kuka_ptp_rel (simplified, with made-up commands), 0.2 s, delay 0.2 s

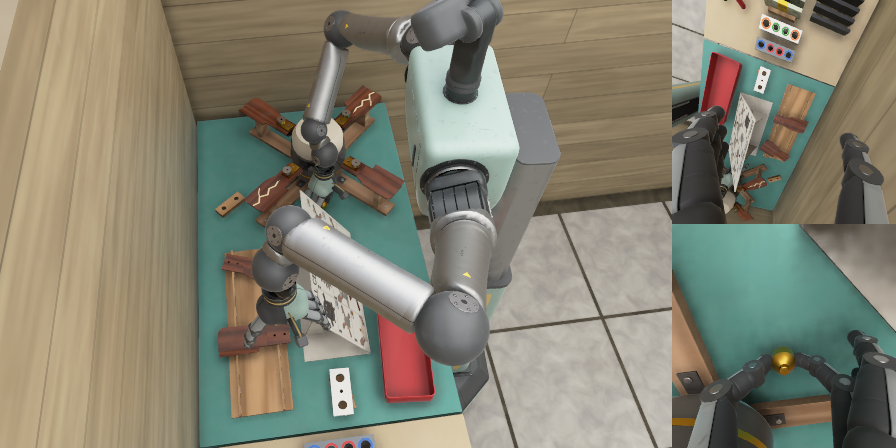R joints 56 52 -111 107 -44 -33 86, 333 -253 25, 4 2 -100, 66 75 4, 20, tips 0 -20 144, 23 78 145, 0 17 146, -23 87 141. L joints 161 61 -147 122 -84 29 -23, 407 381 499, 0 0 -100, 94 35 0, 126, tips 0 76 145, 23 -74 147, 0 -74 147, -23 -74 147. Torso joints 931. Base. Camera 324 859 1565, -2 -56 -83, -100 3 0

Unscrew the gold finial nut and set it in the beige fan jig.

R: PTP_REL {A1 -0.21, A2 -0.28, A3 0.01, A4 -0.51, A5 0.26, A6 0.11, A7 -0.22}
R: GRIP(5.1)
